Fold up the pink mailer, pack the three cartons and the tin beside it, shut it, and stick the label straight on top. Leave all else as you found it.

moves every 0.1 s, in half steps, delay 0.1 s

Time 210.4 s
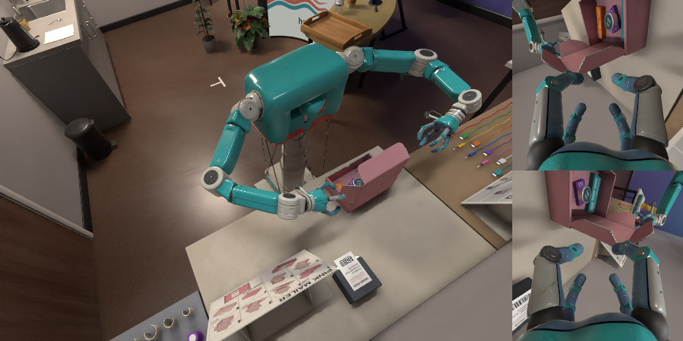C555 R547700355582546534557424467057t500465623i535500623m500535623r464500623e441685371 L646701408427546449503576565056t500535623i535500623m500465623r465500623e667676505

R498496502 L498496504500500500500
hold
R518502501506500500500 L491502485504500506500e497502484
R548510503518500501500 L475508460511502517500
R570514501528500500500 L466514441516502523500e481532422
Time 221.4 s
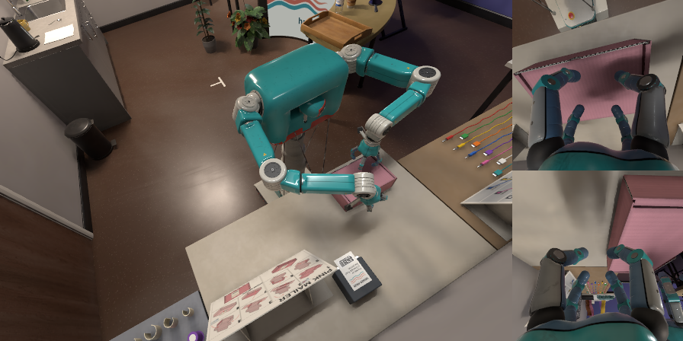C555 R586721363541589521523468592040t500473623i527500623m500527623r473500623e494676368 L591723410500600500554500584066t500540623i540500623m500460623r459500623e645664457

R500494502 L500496502
R500486502e504510506 L500486502e502506502
R500470502e507512511 L500470500e500504504
R500456504e509500513 L498456500e498494504
R500448504e509488513 L498448502e498486504
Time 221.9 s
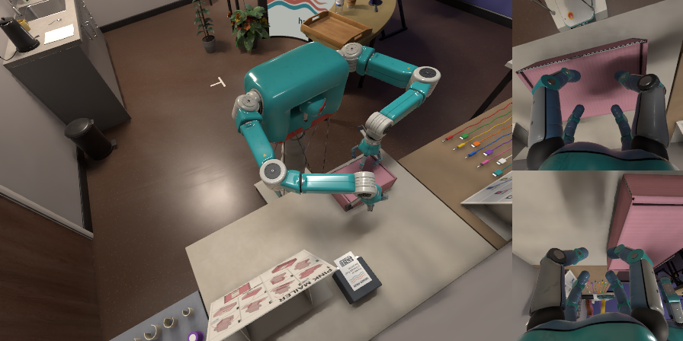C555 R586718362541588521523467592040t500473623i527500623m500527623r473500623e495677370 L591720409500600500554500584066t500540623i540500623m500460623r460500623e645664457

R500448502e509482513 L498448502e498482504
R498456502e509482513 L500456502e498482504
R498464502502500500500e509482513 L500464502e498486504
R500476502e507490513 L498476502e496494504
R500492502e505502508 Le498506502
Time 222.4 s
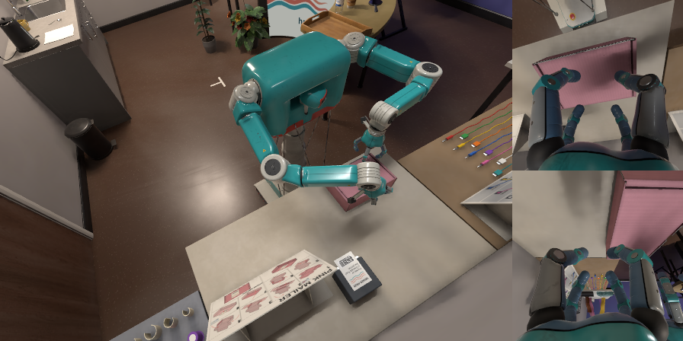C555 R586706362542588522523467591040t500473623i527500623m500527623r473500623e497673373 L591708409500600500554500584066t500540623i540500623m500460623r460500623e644659458

R500498502e504506504
hold
hold
hold
R485500489471482510500t500501500i498500500m500499500r502500500 L522504498500530500500
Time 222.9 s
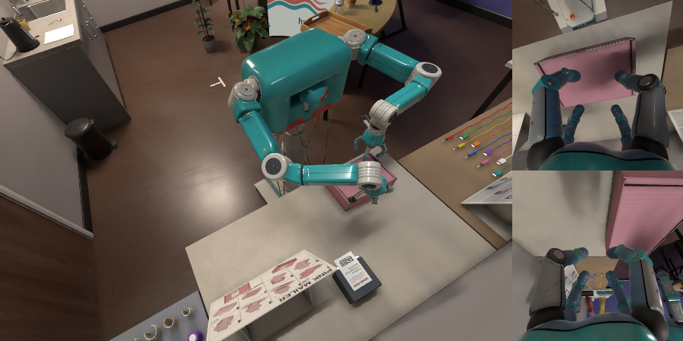C555 R586705362542588522523467591040t500473623i527500623m500527623r473500623e498673374 L591707409500600500554500584066t500540623i540500623m500460623r460500623e643660458

R468504476445462518500t500505499i493500498m500493498r508500498 L547512493500560500500
R454506465436456522500t500503500i497500500m500497500r503500500 L565520491500570500500
R443512456436458522500t500504499i495500498m500495499r506500498 L575524487500572500500
R439514452434458521500t500508497i489500496m500489496r511500496 L583526484500572500500
R439514452434458521500t500500501i501500501m500501501r499500501 L583524484498572500500
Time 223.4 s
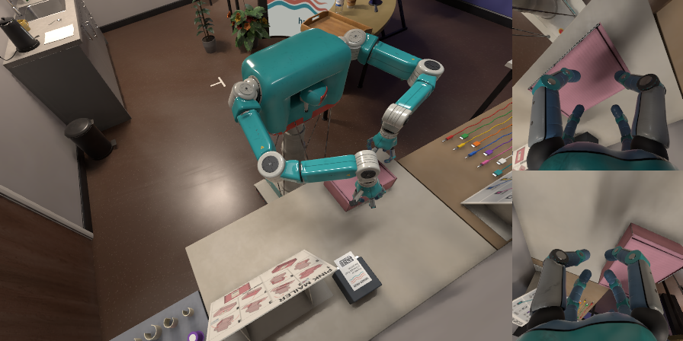C555 R576707354526596490495512599033t500477623i523500622m500523622r478500623e493668371 L604711407500600501587500549066t500540623i540500623m500460623r460500623e648660464

R437514451436458522500 L581524486498572498500
R435516451436458522500 L573522487500572498500
R435518451436458524500t500498500 L559518490500572498500
R437520451436458524500 L545512493498566500500
R437520449436458522500r499500500 L524504498498542500500
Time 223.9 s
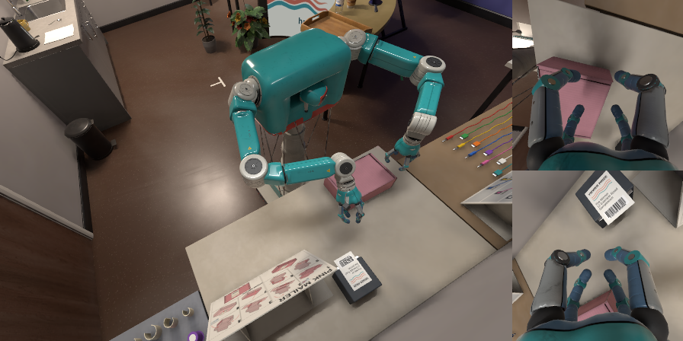C555 R559712339521579443452559565033t500477623i523500623m500523623r477500623e476666367 L625719403500600501599500484066t500540623i540500623m500460623r460500623e653661469

R437526449436458522500 L506498500
R447542458434458521500
R464558467438460520500
R486564477463474511500
R499560484488490503500
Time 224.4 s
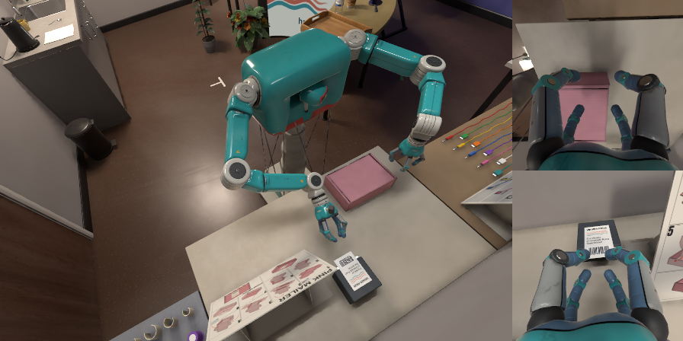C555 R546722326537541417426567500034t500476623i523500623m500524623r477500623e460671368 L628719402499600500594500466066t500540623i540500623m500460623r460500623e653661470

R507548488
R507532490 L500498502
R502516494
hold
hold
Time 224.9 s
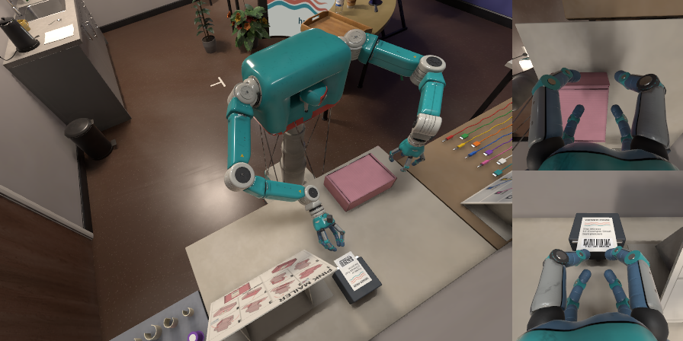C555 R547734322540537417425565493034t500476623i523500623m500524623r476500623e462678370 L628720402500600500594500466066t500540623i540500623m500460623r460500623e653661470

R500496502
R502498498t500504500i495500500m500496500r505500500
R511502483m500495500
R521504465t500504500i494500500m500495500r506500500
R521504461t500504500i494500500m500495500r506500500
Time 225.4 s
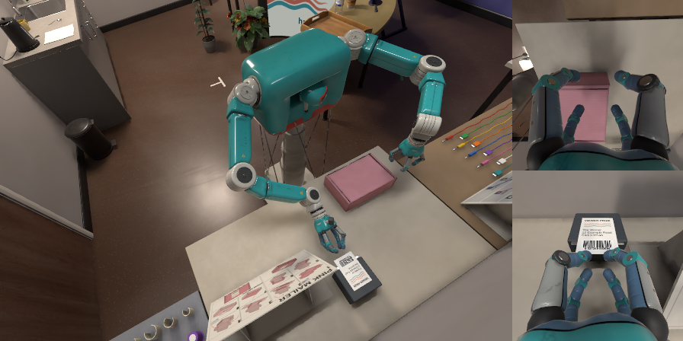C555 R548735319540538417425566493027t500480623i520500623m500520623r480500623e464679370 L628720402500600500594500466066t500540623i540500623m500460623r460500623e653661470

R516502467t500504500i494500500m500495500r506500500
R510500477t500504500i494500500m500495500r506500500
R507498484t500504501i494500500m500494500r506500500
R503498492t500504501i494500500m500494500r506500500
Rt500505500i494500500m500494500r506500500
